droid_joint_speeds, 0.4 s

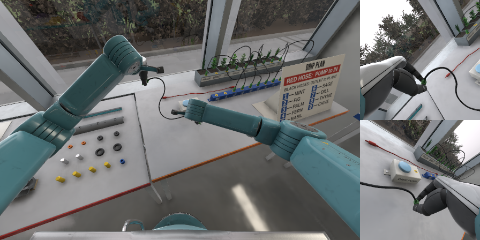R joints 67 18 -79 89 20 -93 94, 562 -90 59, 7 -2 -100, 89 -44 7, 2, tips 13 35 124, 16 59 126, 7 45 66. L joints 69 23 -49 99 19 -94 54, 622 145 247, 23 3 -97, -96 -14 -24, 2, tips 12 -35 124, 16 -58 126, 6 -45 66. Torso joints 303. Base. Head 0 50. Camera 147 0 555, 64 0 -77, 0 -100 0

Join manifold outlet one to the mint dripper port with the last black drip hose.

[-0.15, 0.19, 0.12, 0.39, -0.12, 0.13, 0.49, 1.00, 0.000, 0.000, 0.000, 0.000, 0.000, 0.000, 0.000, 0.000, 0.000, 0.34, -0.39, 0.26, -0.71, 0.09, 0.24, 0.23, 1.00, 0.001, -0.012, -0.004, 0.001, 0.012, -0.005, 0.000, 0.000, -0.003, -0.003, 0.000, 0.000, 0.000, 0.00, 0.00]
